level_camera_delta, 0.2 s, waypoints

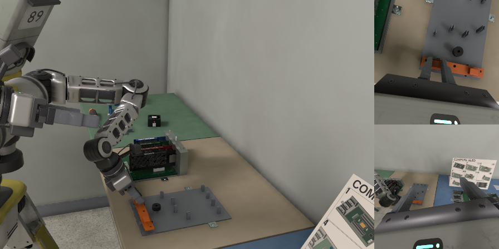R -179 248 621, 85 29 44, 51 -22 -83, 110. L -118 632 952, 50 84 19, 35 0 -94, 23. Base. Camera 665, 2 38 93, 100 -5 0

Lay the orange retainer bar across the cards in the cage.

L500491500500500500478
